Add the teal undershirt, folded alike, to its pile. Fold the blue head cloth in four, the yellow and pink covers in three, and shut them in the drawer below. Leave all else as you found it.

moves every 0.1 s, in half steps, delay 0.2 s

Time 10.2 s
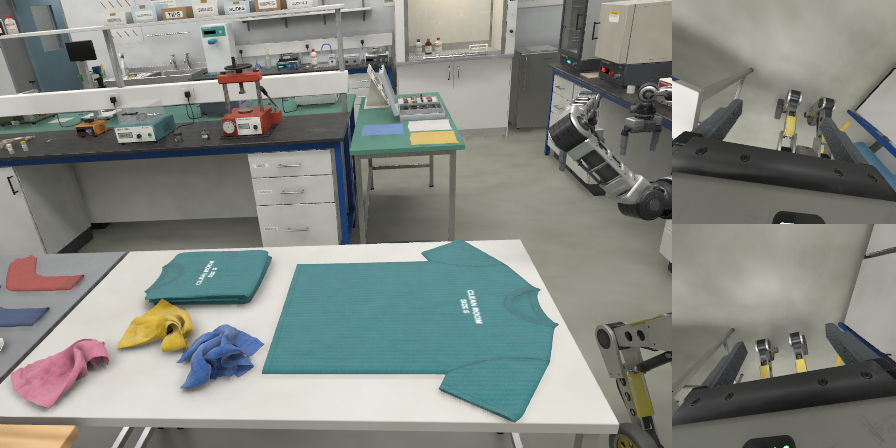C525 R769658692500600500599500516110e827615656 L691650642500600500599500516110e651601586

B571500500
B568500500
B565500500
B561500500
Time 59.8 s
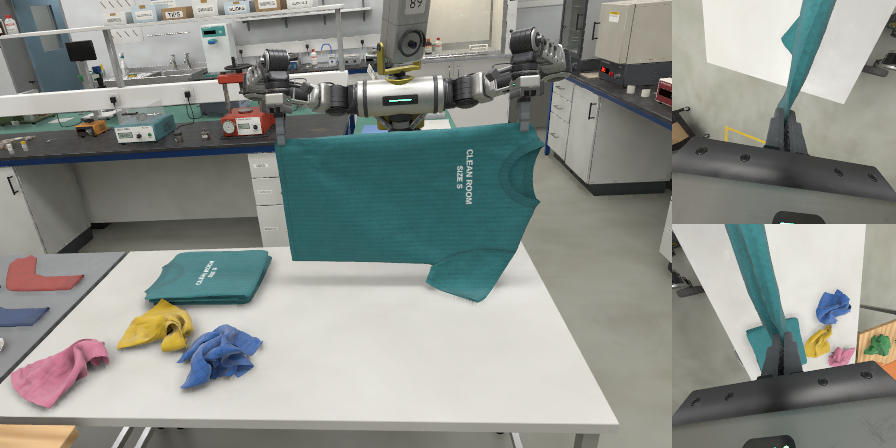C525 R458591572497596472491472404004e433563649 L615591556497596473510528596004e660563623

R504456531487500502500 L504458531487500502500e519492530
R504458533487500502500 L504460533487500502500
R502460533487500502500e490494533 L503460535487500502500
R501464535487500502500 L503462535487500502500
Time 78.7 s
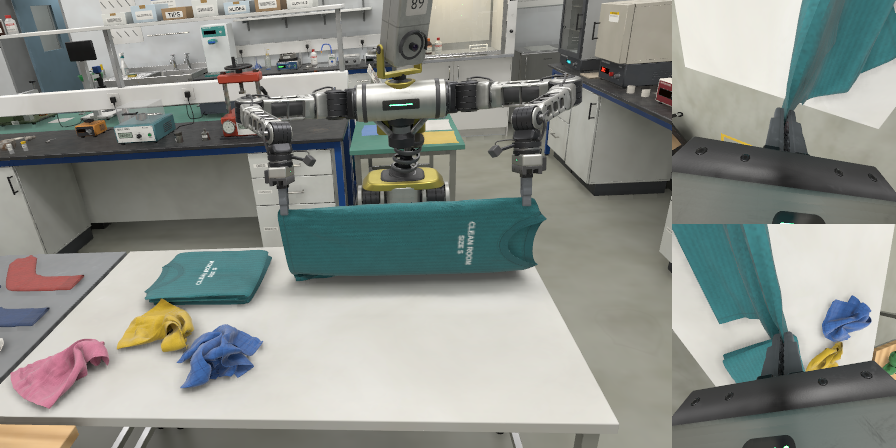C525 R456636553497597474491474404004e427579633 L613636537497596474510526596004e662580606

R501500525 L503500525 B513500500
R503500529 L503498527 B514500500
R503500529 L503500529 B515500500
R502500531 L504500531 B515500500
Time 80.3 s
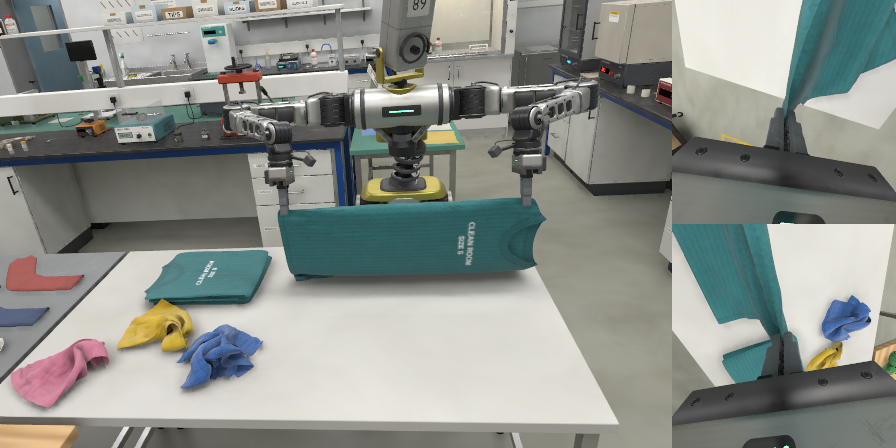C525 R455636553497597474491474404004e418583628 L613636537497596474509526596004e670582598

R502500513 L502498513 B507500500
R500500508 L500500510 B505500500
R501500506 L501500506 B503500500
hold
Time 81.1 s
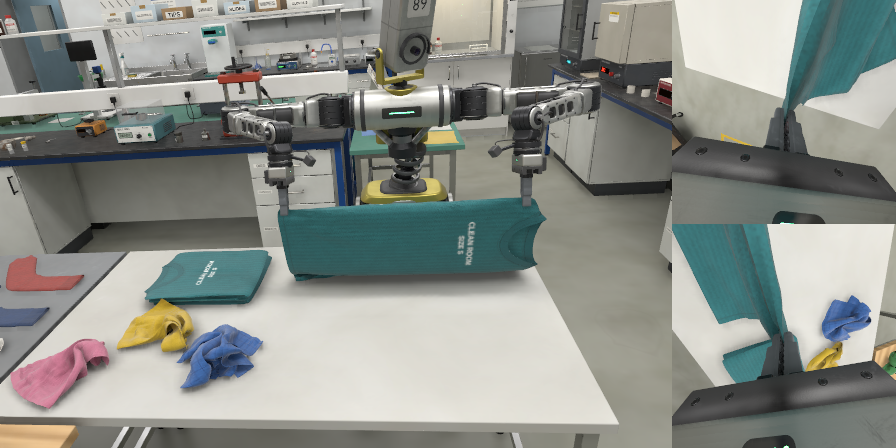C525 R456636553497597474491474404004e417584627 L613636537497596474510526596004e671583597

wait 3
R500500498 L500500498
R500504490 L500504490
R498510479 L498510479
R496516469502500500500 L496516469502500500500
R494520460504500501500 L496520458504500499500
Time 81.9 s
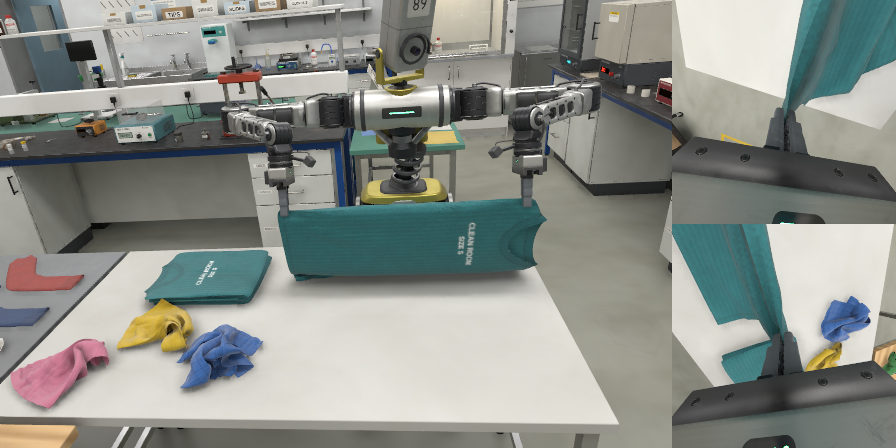C525 R456636551498597474491474404004e417583626 L613636535497596474509526596004e670583596

R495524454504500499500 L497522455504500499500
R495526454 L496524456
R496526458502500500500 L496526458502500500500
R495526460504500501500 L497528461504500499500
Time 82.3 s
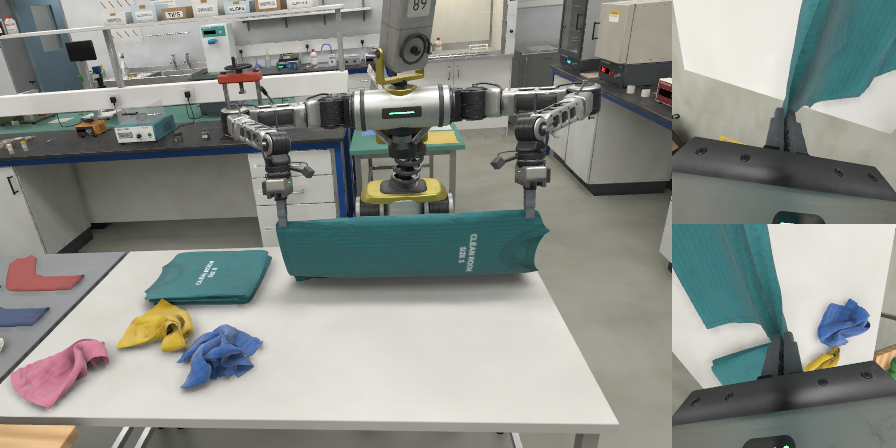C525 R455642541498597477491477403004e419583616 L612641525498597476509524597004e666583587

R495528460 L497528461504500499500
R495530462502502500500 L497530461
R495530464502502500500 L497530463502500500500
R497532465502500500500 L496532467
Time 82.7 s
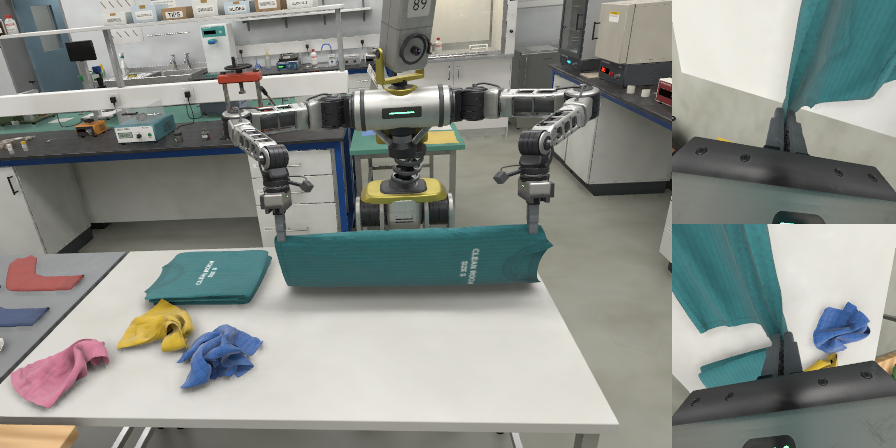C525 R454647533498598479491479403004e421584609 L611647518498598479510521597004e663583582

R497534465e517504467 L496534467502500500500e475502471
R496538467502500500500 L498538467502500498500e477506471
R496536469 L498536467e477512473
R496540471502500500500 L498540469
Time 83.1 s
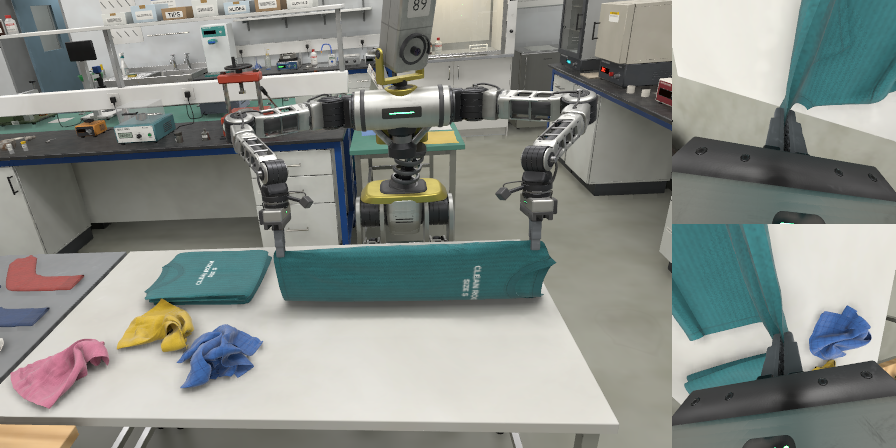C525 R453654526498598480490480403004e424585602 L611654510498598480510520598004e658585576

R496542471502500500500 L497540471502500500500
R498540469 L496540471
R497540471502500500500 L497542471502500498500
R497542473 L497542471
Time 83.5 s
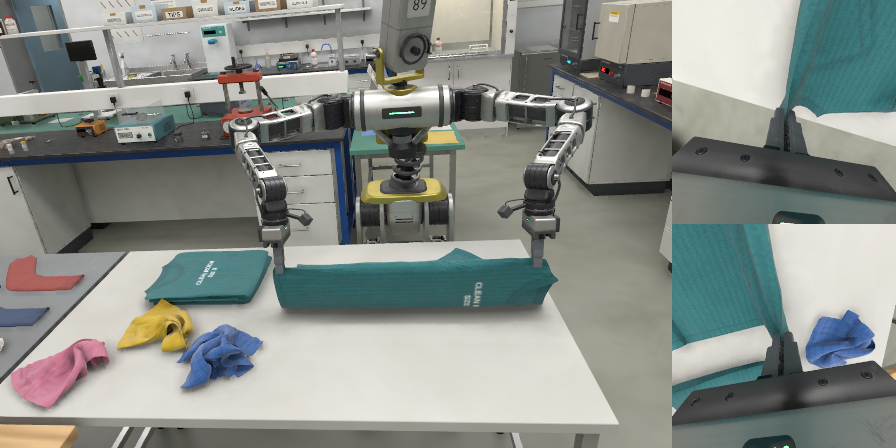C525 R452664518498598482490482402004e429589593 L610664503498598482510518598004e652589569

R496542471 L497540471
R495542473502500500500 L497540471502500500500
R497540473 L499542473
R497542473 L499542475
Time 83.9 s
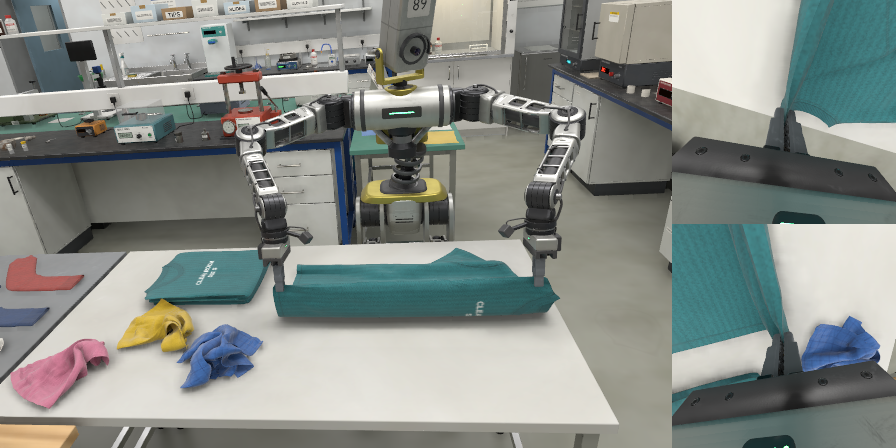C525 R452672513498598483490483402004e433593589 L609672497498598483510518598004e647593565

R497542475502500500500 L499542475
R497542475 L497542473502500498500
R497542473 L497544473
R497542473502500500500 L497542473502500500500
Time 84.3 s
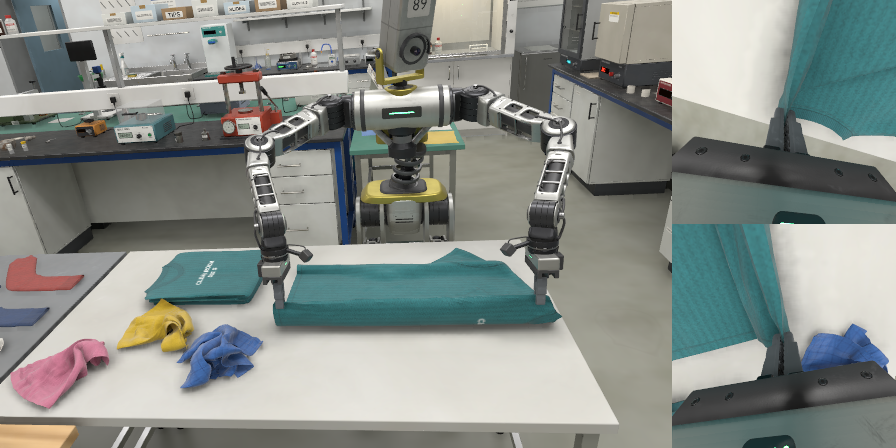C525 R451681507498599484490484402004e440599583 L609681492498599484510516598004e640599561

R498538477 L498538477502500500500
R498534479502500500500 L498532479
R497526485 L499524485502500498500
R498516489502500500500 L500516490
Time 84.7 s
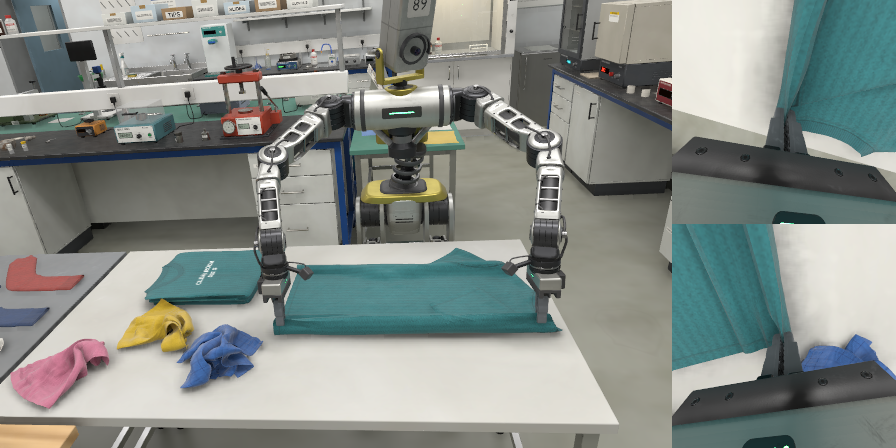C525 R451690502498599485490485402004e449606577 L608690486498599485510515598004e630606558

R499508496 L501510496
L500504498
hold
hold
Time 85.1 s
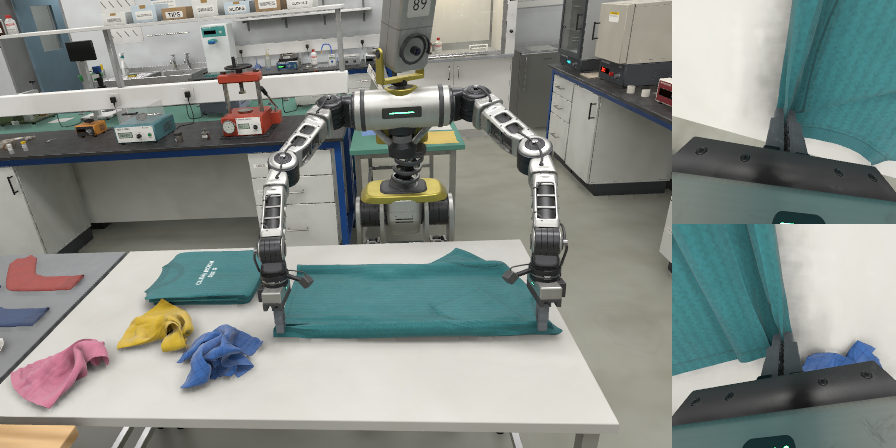C525 R451693500499599486490486401004e456610574 L608693484498599486510514599004e623609556

hold
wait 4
R498502500500500500510 L500500500500500500510
R498502500500500500506 L500500500500500500505
R502500500500500500495
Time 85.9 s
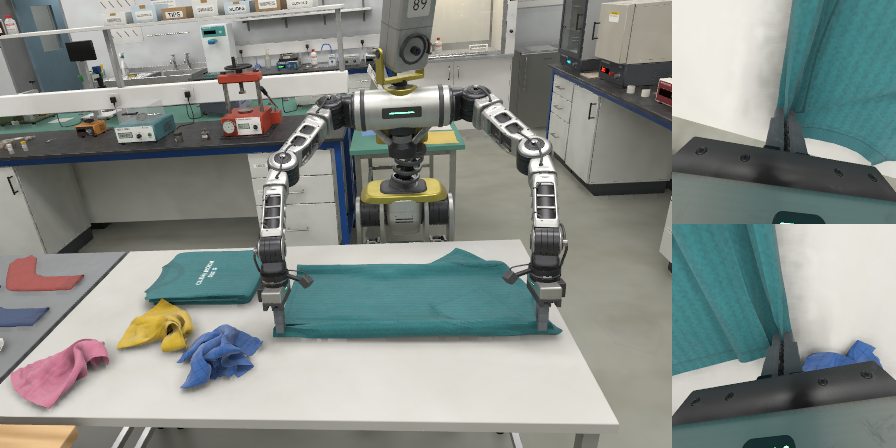C525 R450693500499599486490486401004e456610574 L608693484499599486510514599004e623609556

hold
hold
L500500500
R500500498500500500510 L500500500500500500509
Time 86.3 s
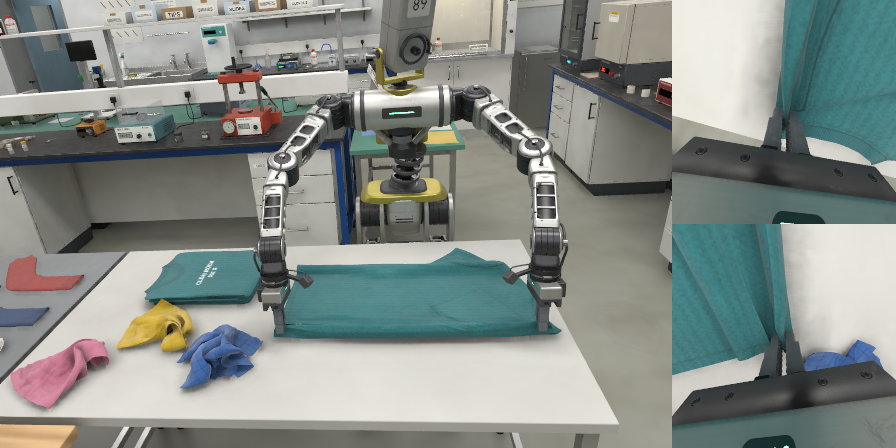C525 R450693500498599486490486401007e456610574 L608693484499599486510514599007e624609556

hold
hold
hold
hold
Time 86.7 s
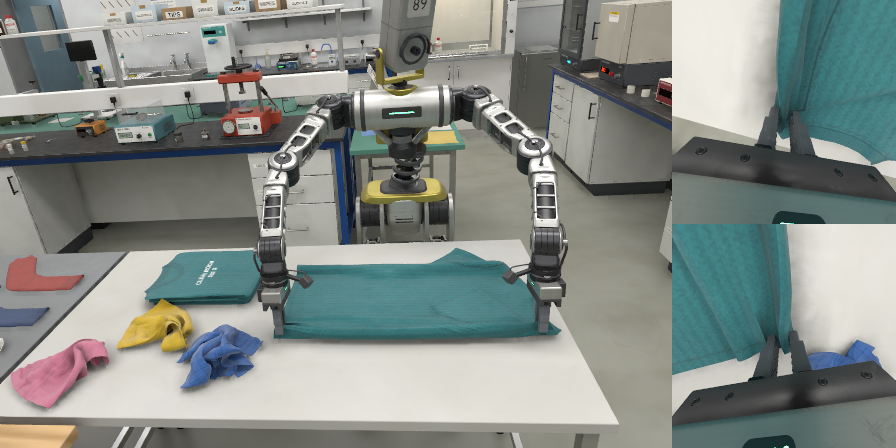C525 R450693500498599486490486401017e456610574 L608693484498599486510514599016e624609556

hold
hold
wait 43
R500500500500500500508 L500500500500500500509
hold
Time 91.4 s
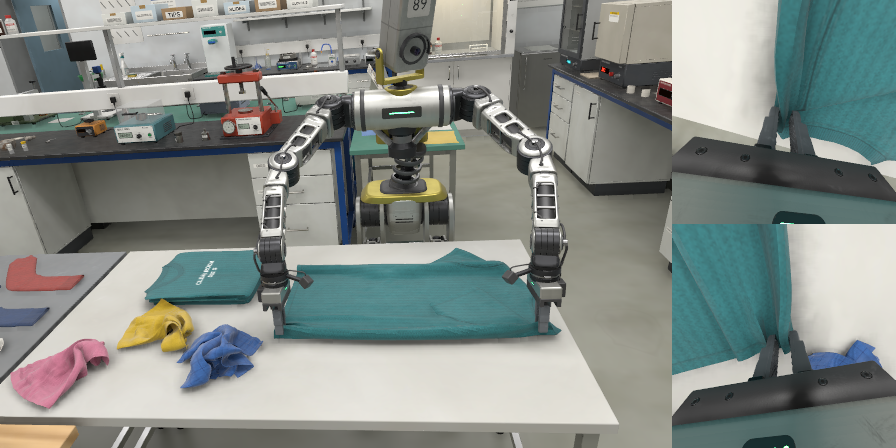C525 R450693500498599486490486401017e456610574 L608693484498599486510514599016e624609556

hold
hold
hold
hold
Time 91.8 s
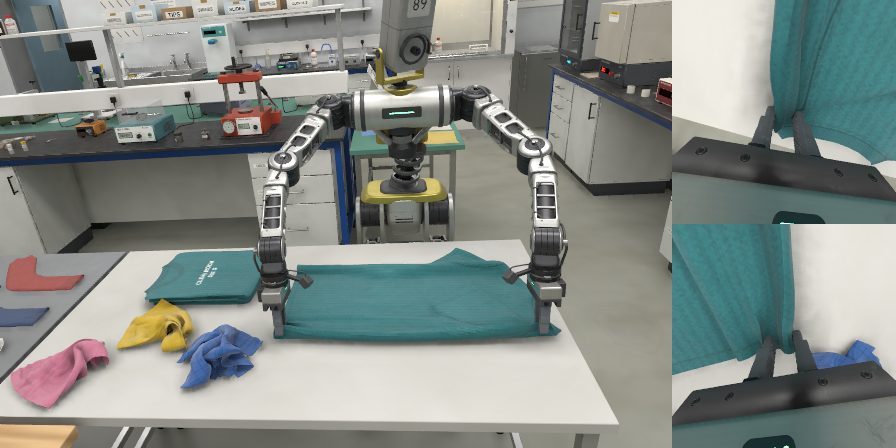C525 R450693500498599486490486401025e456610574 L608693484498599486510514599025e624609556

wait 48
R500502500
hold
hold
hold
hold
R500480498 L500482498
R499458496 L501460496e515470495
R499436496e471456501 L501436496
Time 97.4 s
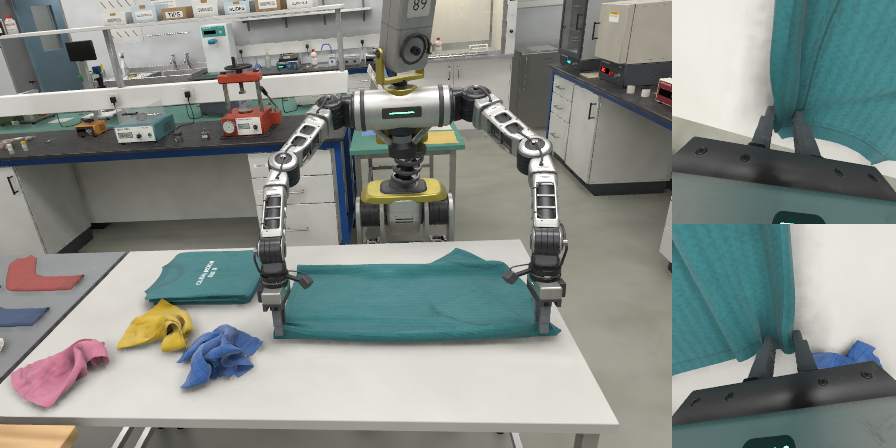C525 R450693500498599486490486401025e456610574 L608693484498599486510514599025e624609556

R502424500502500500504 L500424500502500500504
R502418513504500499500 L498420512
R503422527504500499504 L497424528504500499507
R508426542504500499500 L496426544504500499500
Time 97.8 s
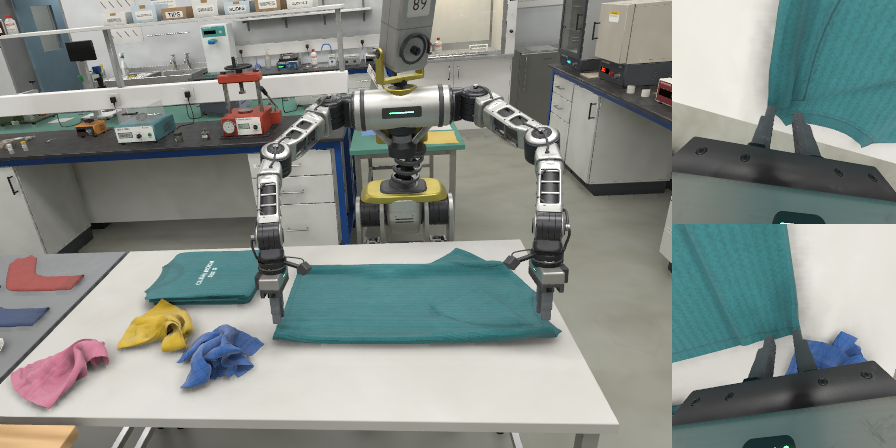C525 R451681499498599486490486401029e451602575 L608681484498599486510514599025e629601556

R512430555504500499503 L493430556504500499503
R514432566504500499500e446452547 L495432568506500499500e554454529
R515434572504500499503 L492434574506500501504e553456533
R514438574504500499500 L491438576506500501500e548464536
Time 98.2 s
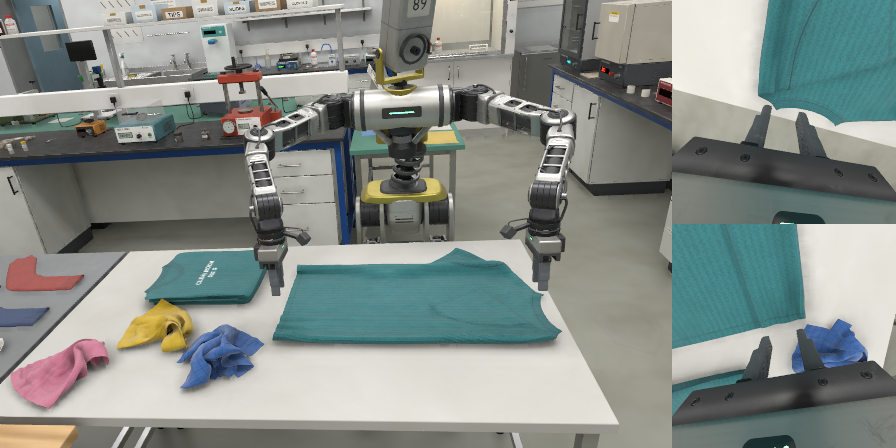C525 R452665508499599489490489401036e439592582 L607665492499599489510511599035e640592560

R515442572506500499503 L489442575506500499503e540468534
R513444570506500499500 L488444573
R513446568506500499503 L486446571506500499500
R513446568506500499500 L487446569506500501500
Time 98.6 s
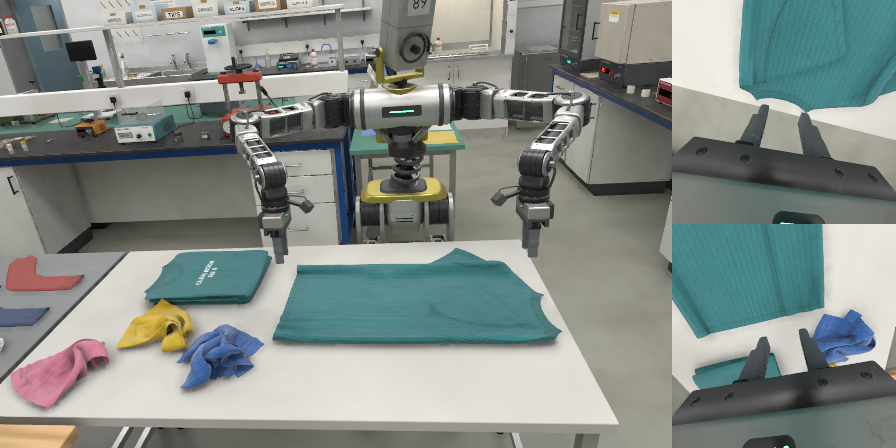C525 R455650525499600492490492401042e428583596 L605650510500600492510508599042e652582569

R513450568506500499500 L486448571506500501505
R513452570507500497500 L484452574506500499500
R513454572507500497504 L482454574506500499500
R513460568506500499500e486490538 L482460570506500499500
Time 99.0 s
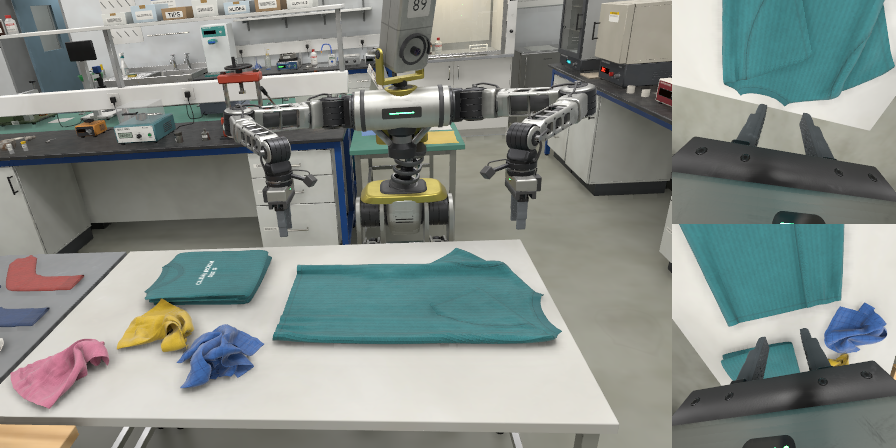C525 R458639538499600495490495401045e424581604 L603639523500600495510505599047e656579574

R511468557e489488535 L484468562506500499503
R510476545504498499500 L487476546
R506484532 L492484531
R503492515 L497492516502500500500
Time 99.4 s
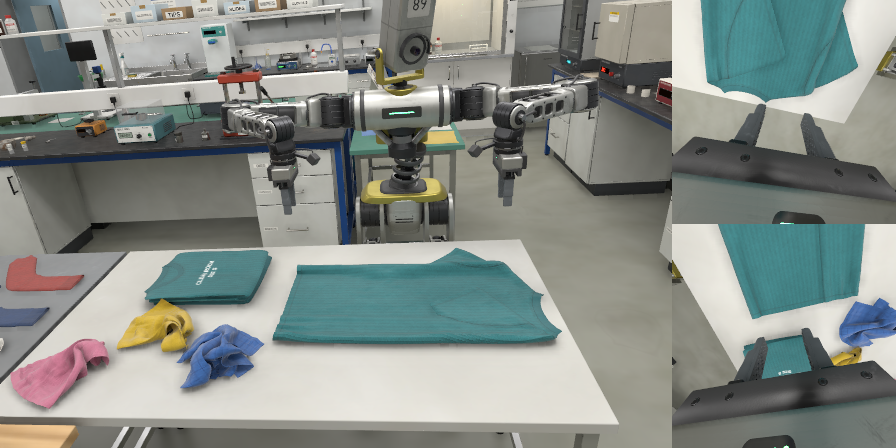C525 R460630552500600498490498401049e420578613 L599631538501600499510501600050e659576578

hold
hold
hold
R500512508 L493512515
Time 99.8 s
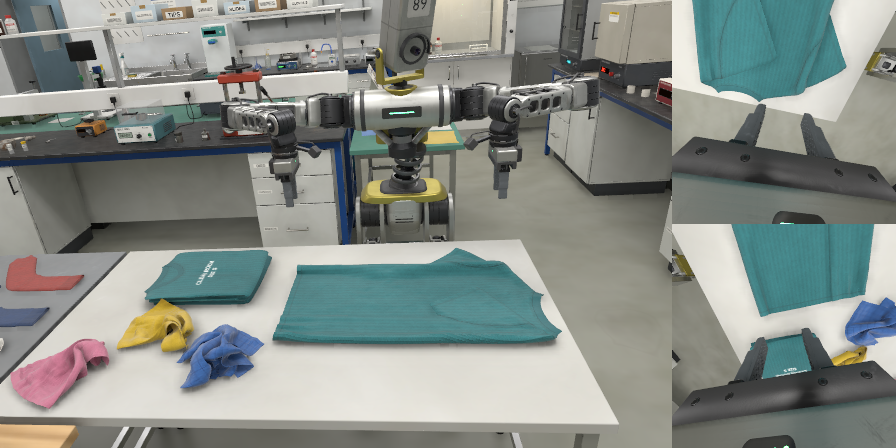C525 R461628556500600500491500400049e420578615 L598628543500600500510500600050e660576579

R501526516 L486526532500500500497
R499542524 L480542549
R498552530500502500497 L476552561e506508503
R498560532 L475560564
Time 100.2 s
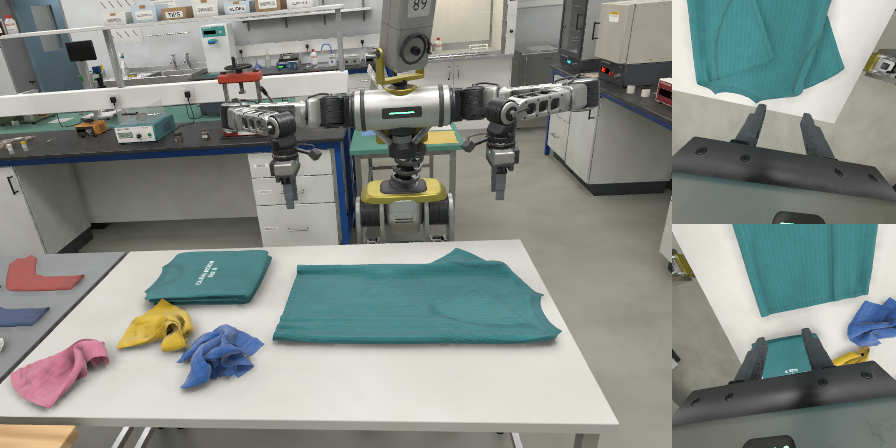C525 R461631558500600500490500400049e419579617 L597631546501600500510500600047e660577579

R500562531500500500500 L476560562500500502497
R501564527 L478564559
R499564524500500500497 L479566555
R499566524 L479566553
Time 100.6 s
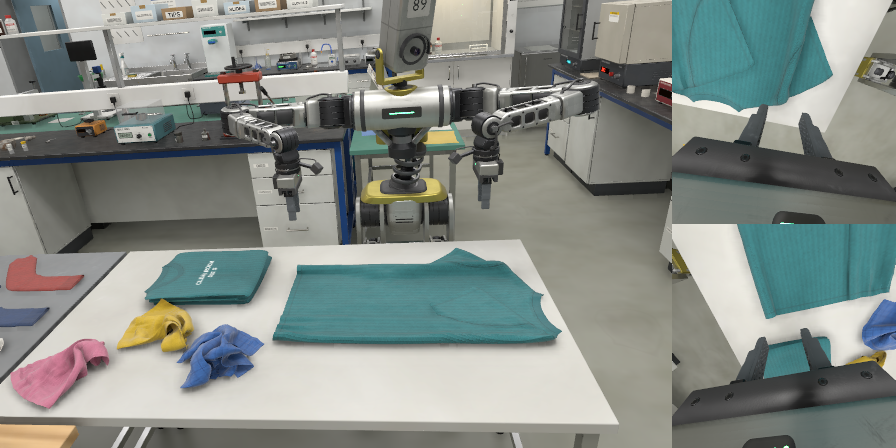C525 R461643564500600500490500401046e418584622 L591643559500600500510500600044e660580579

R500568520 L480568549502500500497
R500570518 L483570546
R499572516500500500497 L484572542
R499572514e502508488 L485572538
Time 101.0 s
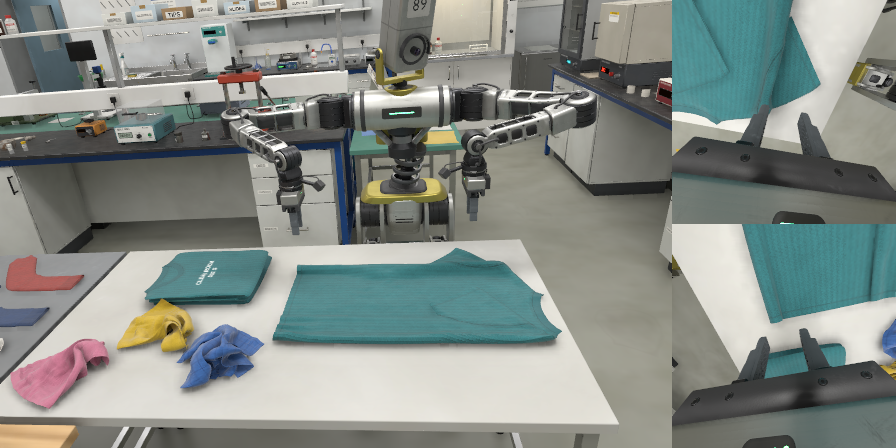C525 R461660570500600500490500401043e417588625 L587660572500600500510500600041e656589573

R502574513 L487574536
R500576508 L488576532
R500578508 L488578528e472550486
R501572506 L491572523e473544491
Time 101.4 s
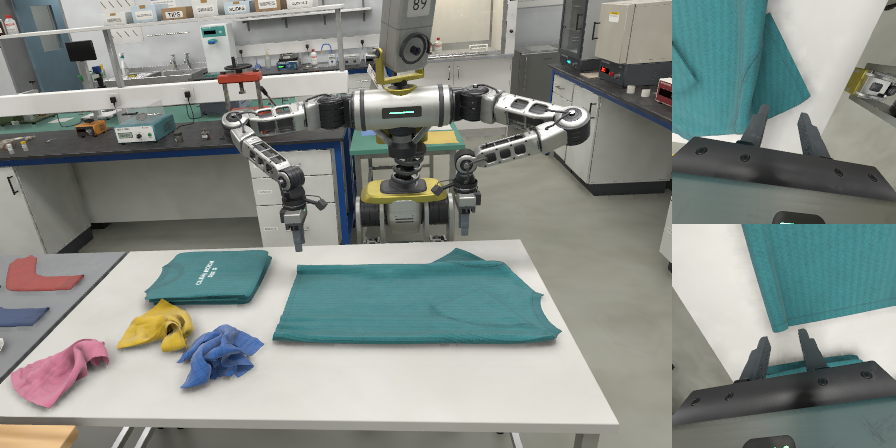C525 R461673573500600500490500401040e418589622 L584674579500600501510499600041e652597570

R501564504 L494564519
R500548502 L495550513
R500534502 L497534507
R500518500 L499516504
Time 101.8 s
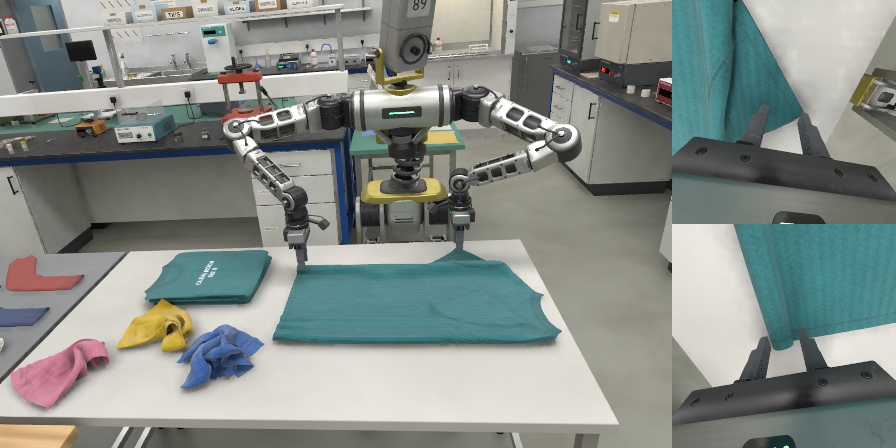C525 R461691574500600501490501401040e419595616 L582691585500600501510499600041e646608568

hold
hold
L500500498
hold
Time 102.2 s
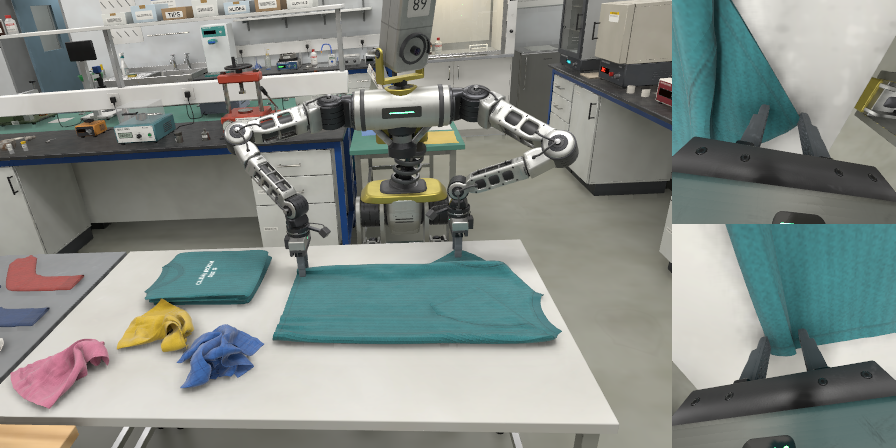C525 R461694574500600500490500401040e420596615 L581694586500600501510499600041e645610568

R500502500 L500502500
R500504500 L500504500
R500506500 L500504500
R500506500 L500504500
L500504500
R500504500 L500504500500500500497
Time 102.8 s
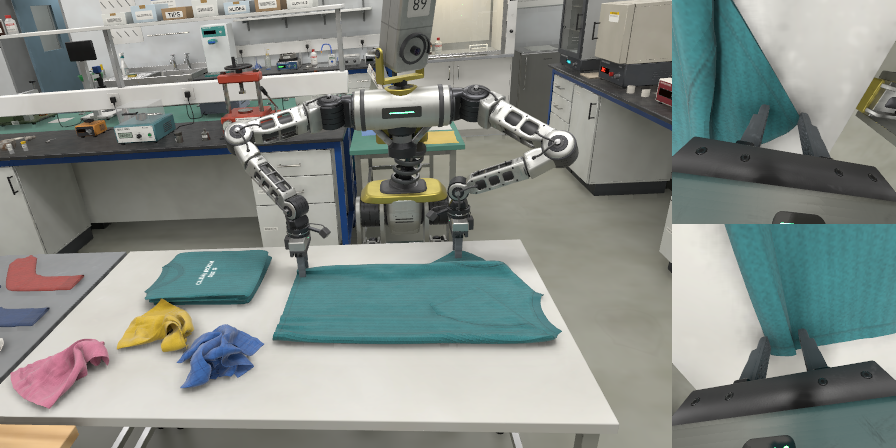C525 R461695574500600500490500401040e420596614 L581695585500600501510499600041e645610568

R500506500 L500504500500500500496
R500506500500500500492 L500506500500500500493
hold
R498504498502500500493 L500506500500500500494
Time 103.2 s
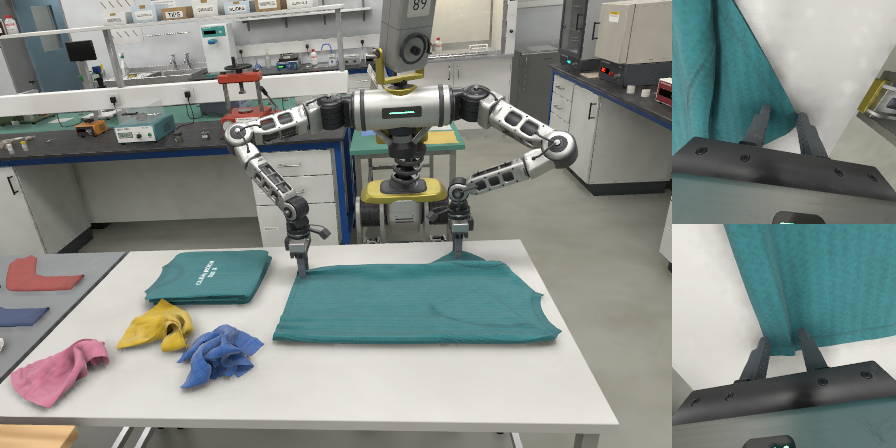C525 R461695574500600500490500401040e420597614 L581695585500600500510500600038e645611568

R498504498 L500504500
R498506498500500500495 L500504500500500500495
R499506496
R499504496500500500494 L500504500500500500493
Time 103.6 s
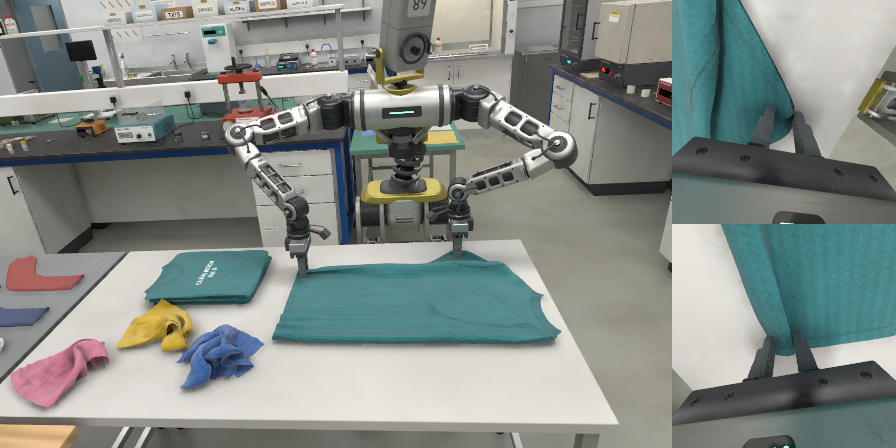C525 R461695574500600500490500401026e420597614 L581695585499600500510500600026e645611569

R499506494
R499506496502500500494 L500504500500500498495
R499504496
R499506496500500500497 L500506500500500500497
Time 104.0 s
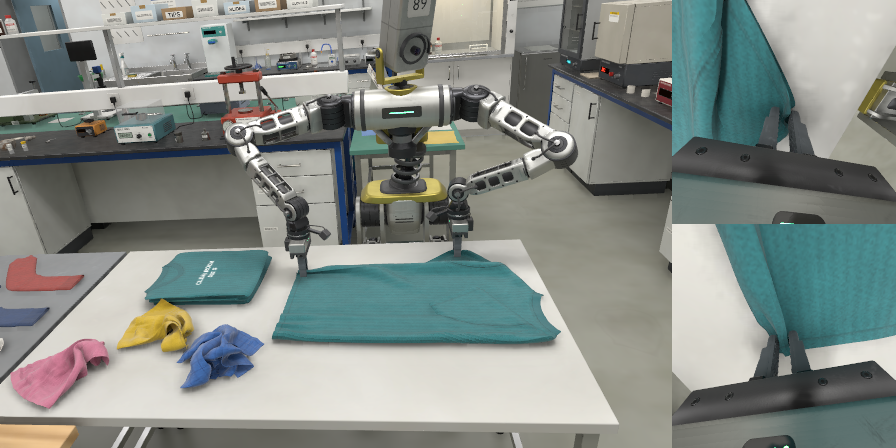C525 R461695573500600500490500401016e420597613 L581695585499600500510500600015e645611569

R499506496
R499506496500500500495 L502504500502500500495
R497506493
hold
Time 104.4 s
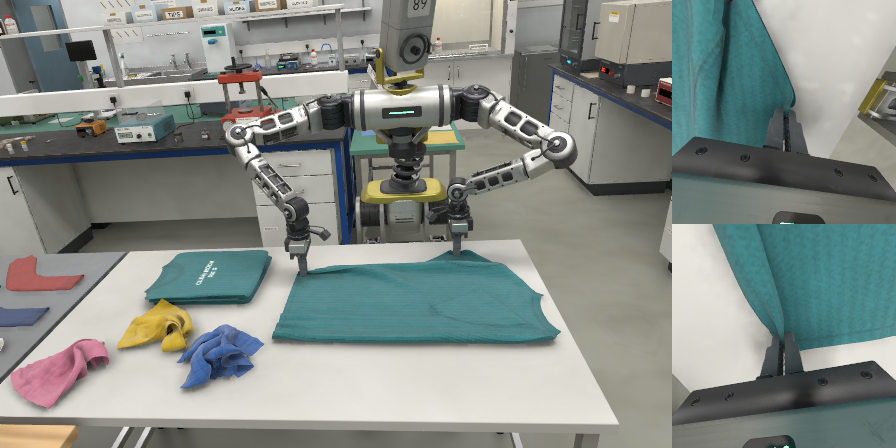C525 R461695572500600500490500401003e421597613 L581695585499600500510500599003e645611568

hold
R498504498 L502506500
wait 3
R498500500 L504494503
R496494497 L506480503
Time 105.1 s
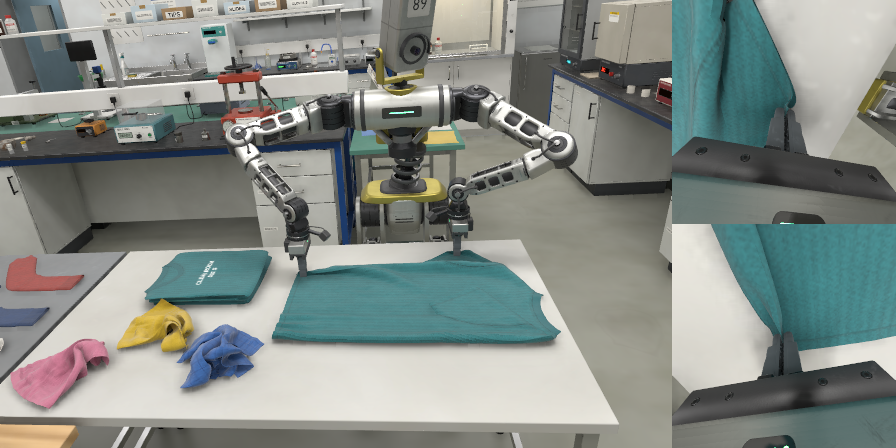C525 R461695571500600500490500401003e421597612 L581695585499600500510500599003e645611568

R496486497 L506462503
R497480495 L506448501498500498500
R497478493 L507444497
R496478491 L506444491
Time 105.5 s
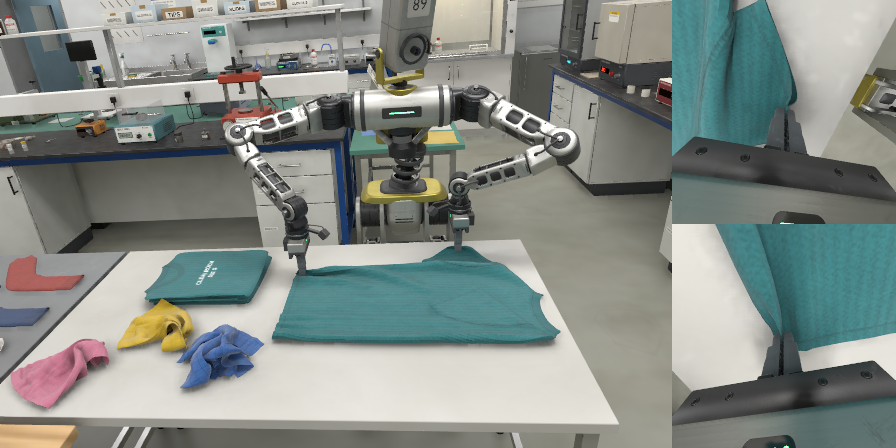C525 R460693571500600500490500401003e420596613 L582690586500600500510500600003e647609569

R496480489 L505446485
R496480487 L504446478
R499482485502500500500 L503450474
R499484485504500501500 L499452471
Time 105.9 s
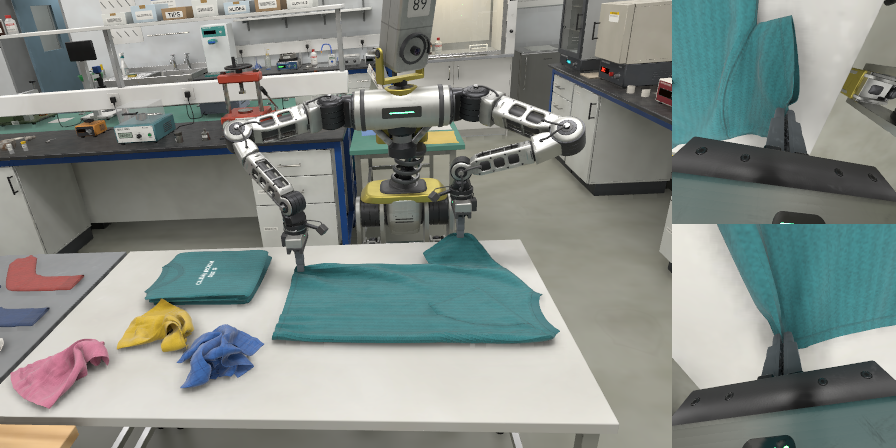C525 R460689569500600500490500401003e420595614 L583677584500600500510500600003e650602569

R498484487506500499500 L498452469e505460497
R496484487506500499500 L499452465
R496486487506500499500 L497456461
R497486485506500499500 L498458457
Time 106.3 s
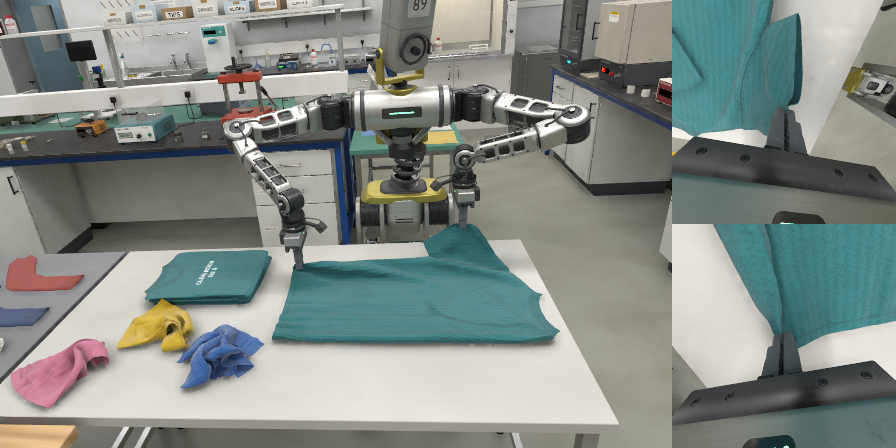C525 R459685566500600503490503401003e420594613 L583667577500600500510500599003e652594570

R499488485506500499500 L497464455
R499490485506500501500 L497470453
R499492485506500501500 L497476453
R497492483506500499500 L497480451
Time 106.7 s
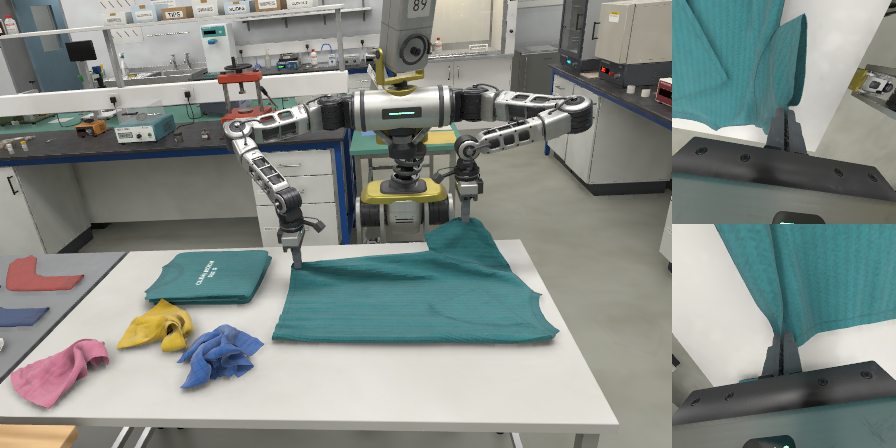C525 R459682563501600508490508401003e421593610 L583658568500600500510500600003e653587570

R497492483506500499500 L496484446
R498492481506500499500 L497484444
R500494482506500499500 L497486442
R500494482506500499500e510494478 L497490440e488488489
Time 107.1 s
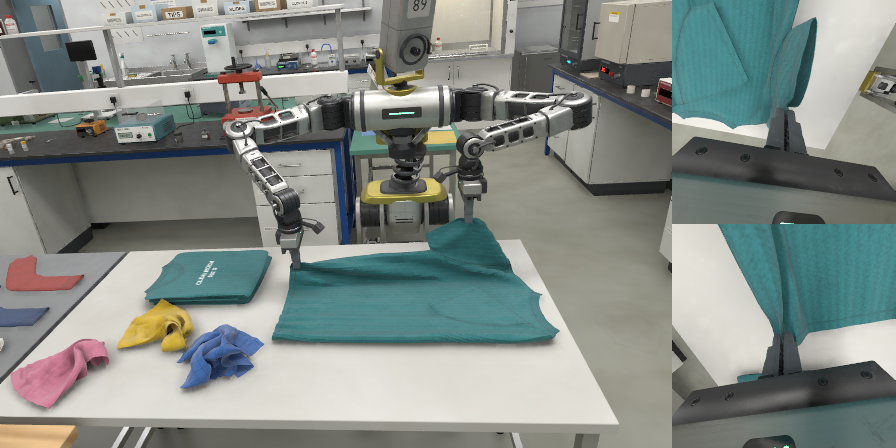C525 R458680559501599512490512401003e422593607 L582654557501600500510500600003e652585569

R498496481506500499500 L495494442
R498498481506500499500 L495496444
R497500483506500499500 L495502444
R497502483508500500500 L495506444
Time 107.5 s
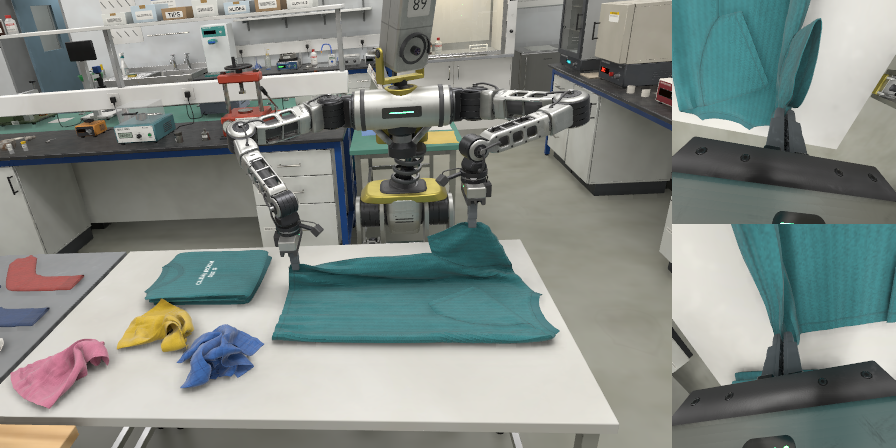C525 R458679555502599517490517402003e425592602 L581652545500600500510500600003e649583566

R498504481508500500500 L495512444
R500506482508500500500 L495516444
R498508481508500500500 L495520444
R499508484510500500500 L494522446
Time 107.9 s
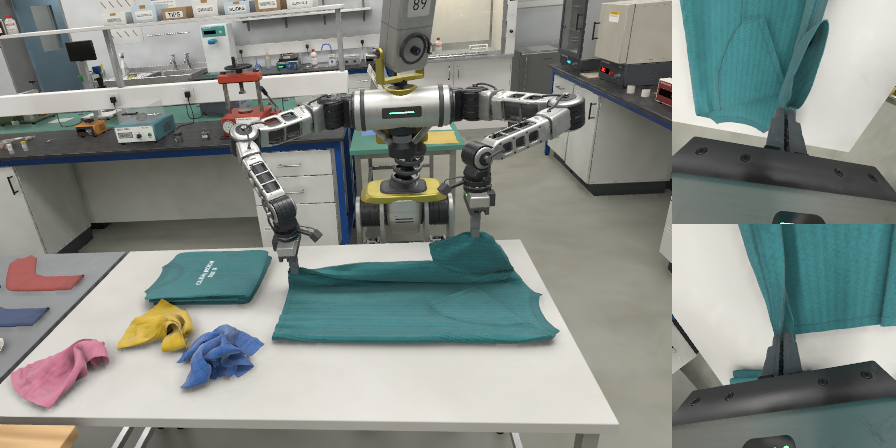C525 R457680551502597522490522403003e427593597 L580654532501600500510500600003e645584563

R499508484510500500500 L495526450e471508482
R499508485508500500500 L495526452
R498508487508500500500 L495528454
R498510487508500500500 L496534456
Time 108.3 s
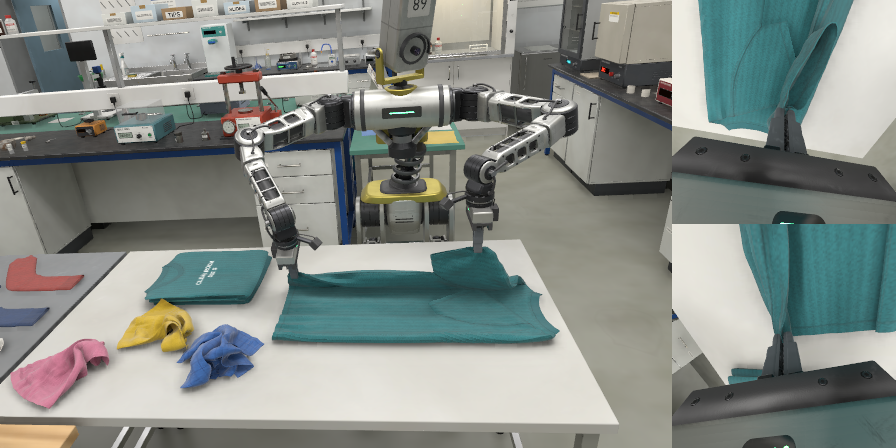C525 R457681547503596529490529405003e431595591 L579659521501600500510500600003e639587559

R498512489510500500500 L498538459
R498512489510500500500 L495540460
R500510492508500500500 L496540467
R501510494506500499500 L497536473
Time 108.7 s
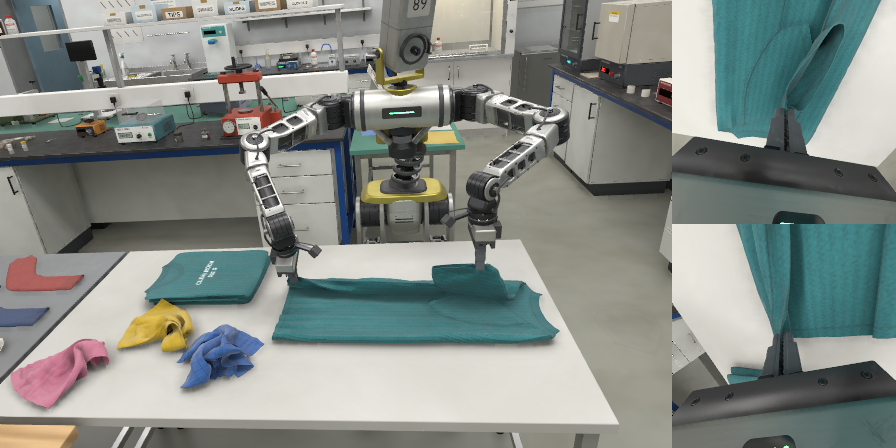C525 R457684545503593536490536407003e436598587 L578666512500600500510500600003e632591556

R499508496506500499500 L498528479
R499506496 L499520485
R500504498502500498500
L500504498
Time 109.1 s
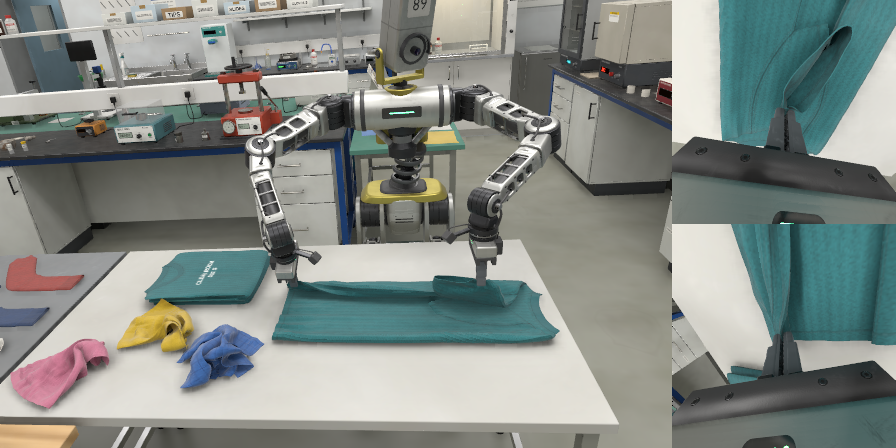C525 R457686543504592540490540409003e440601583 L578673506500600500510500599003e627595554

L500500500
hold
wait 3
R498500498502500500500 L500504492
R499502496504500501500 L499510484
